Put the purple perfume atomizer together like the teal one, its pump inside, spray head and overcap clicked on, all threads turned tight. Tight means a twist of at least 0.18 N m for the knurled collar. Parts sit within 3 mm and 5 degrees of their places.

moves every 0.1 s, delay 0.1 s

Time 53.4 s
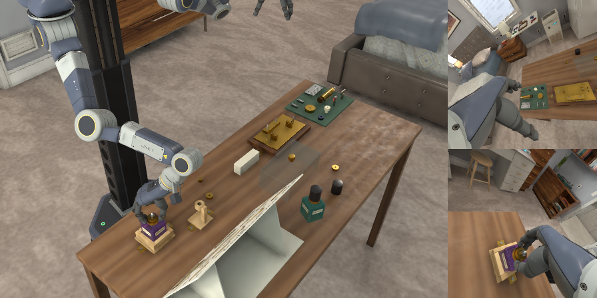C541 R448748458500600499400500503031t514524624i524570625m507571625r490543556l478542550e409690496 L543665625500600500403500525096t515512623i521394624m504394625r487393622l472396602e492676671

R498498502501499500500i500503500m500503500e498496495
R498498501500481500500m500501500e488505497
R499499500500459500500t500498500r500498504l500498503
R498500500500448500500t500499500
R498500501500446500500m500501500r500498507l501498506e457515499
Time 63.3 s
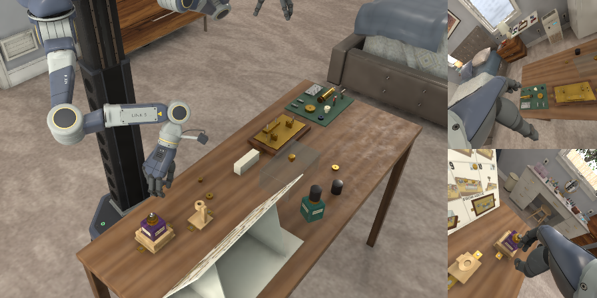C541 R457735477499600500456499410024t515528624i524567625m506566625r490540566l478539559e395679481 L543665625500600500403500525096t515512623i521394624m504394625r487393622l472396602e492676671

R518505536501464500500t500498500i500501500m500501500r499500500l501500500e502495498
R517504535500465500500r500500501e504494498
R517505536500465499500t499492502m500505501r500500502e504493497
R518505536501465499500l500500501e505492497
R518506536501464500500e506491497
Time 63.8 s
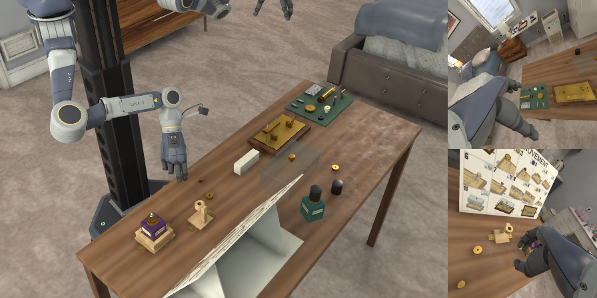C541 R469738499500600500529500404027t515526624i524568625m506568625r490540566l479539560e397675480 L543665625500600500403500525096t515512623i521394624m504394625r487393622l472396602e492676671

R517509535500464500500e506492498
R516513533500465499500e505493498
R514518530500465499500e504494498
R511524524501466499500e502495499
R508527517501470500500e501496499
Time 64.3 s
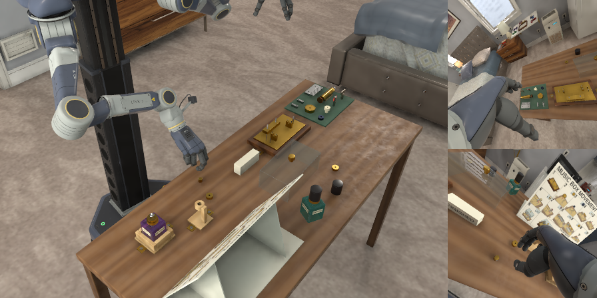C541 R478747516500600500583500444027t515526625i524568625m506568625r490540566l479539560e401672479 L543665625500600500403500525096t515512623i521394624m504394625r487393622l472396602e492676671

R504525509500475499500
R501521503500481499500e494503499
R500514500501488499500e494503499
R499507499501494500500e497501499
R499502499500498500500e499500500
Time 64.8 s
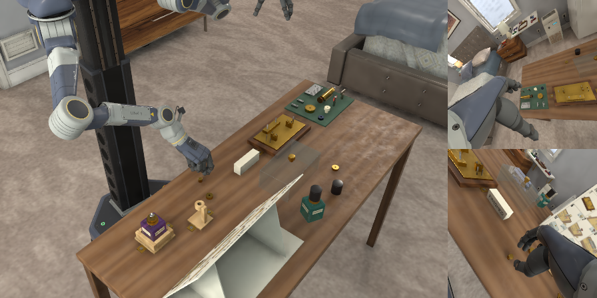C541 R479757519500600500596500474027t515526625i524568625m506568625r490540566l479539560e399672479 L543665625500600500403500525096t515512623i521394624m504394625r487393622l472396602e492676671

R499500499
hold
hold
R499505501
R499510503
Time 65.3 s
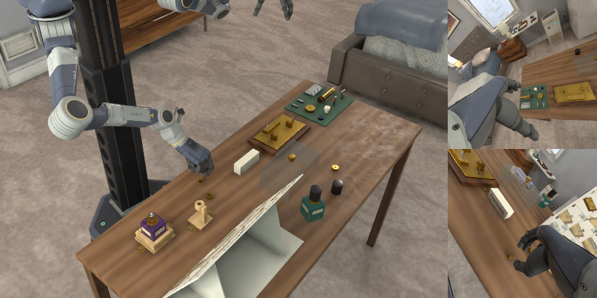C541 R479758519500600500596500474027t515526625i524568625m506568625r490540566l479539560e399673479 L543665625500600500403500525096t515512623i521394624m504394625r487393622l472396602e492676671

R499514504
R500516502
R499515501
R498512500
R499508500e502503502
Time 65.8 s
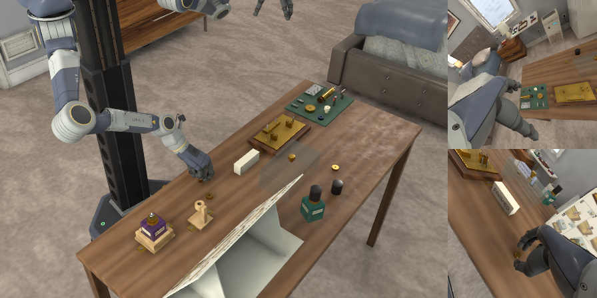C541 R479766520500600500596500474027t515526625i524568625m506568625r490540566l479539560e399678482 L543665625500600500403500525096t515512623i521394624m504394625r487393622l472396602e492676671

R499504500
R499501500
hold
hold
Rt500506500i500497501m500496501
hold
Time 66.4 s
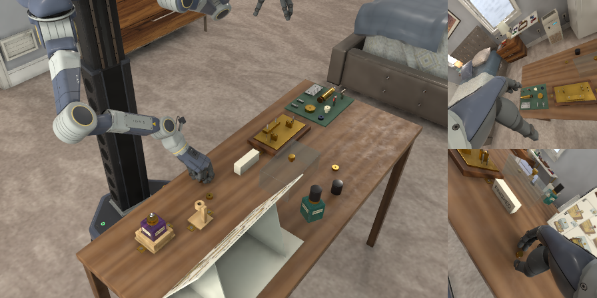C541 R479767520500600500596500474026t515527625i524568625m506568625r490540566l479539560e400679483 L543665625500600500403500525096t515512623i521394624m504394625r487393622l472396602e492676671

R499500500t500506500i500496500m500495500
Rt500505500i500493500m500494500
Rt500505500m500494500
Rt500505500i500494500m500494500
Rt500505500i500493500m500494500
